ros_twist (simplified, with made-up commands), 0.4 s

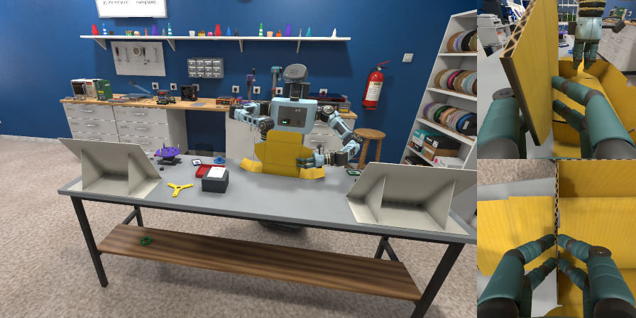R 504 -109 55, 0 0 -100, -5 100 0, 0, tips 19 -7 130, 19 7 130, -19 8 131, -19 -6 131. L 567 92 104, 10 -98 -19, -99 -10 0, 0, tips 19 -1 128, 19 -14 129, -19 -13 129, -19 0 128. Base. Camera 1760 104 637, -87 -26 -42, -30 96 2

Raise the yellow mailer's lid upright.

right_twist: {linear: {x: -0.002, y: 0.002, z: -0.001}, angular: {x: 0.00, y: -0.04, z: 0.00}}
right_gripper: {position: 0.000}
right_thumb: {thumb_x: 0.000, thumb_y: 0.000, thumb_z: 0.000}
right_index: {index_x: 0.000, index_y: 0.000, index_z: 0.000}
right_middle: {middle_x: 0.000, middle_y: 0.000, middle_z: 0.000}
right_ring: {ring_x: 0.000, ring_y: 0.000, ring_z: 0.000}
left_twist: {linear: {x: 0.000, y: 0.000, z: 0.000}, angular: {x: 0.00, y: 0.00, z: 0.00}}
left_gripper: {position: 0.000}
left_thumb: {thumb_x: 0.000, thumb_y: 0.000, thumb_z: 0.000}
left_index: {index_x: 0.000, index_y: 0.000, index_z: 0.000}
left_middle: {middle_x: 0.000, middle_y: 0.000, middle_z: 0.000}
left_ring: {ring_x: 0.000, ring_y: 0.000, ring_z: 0.000}
cmd_vel: {linear: {x: 0.000, y: 0.000}, angular: {z: 0.000}}
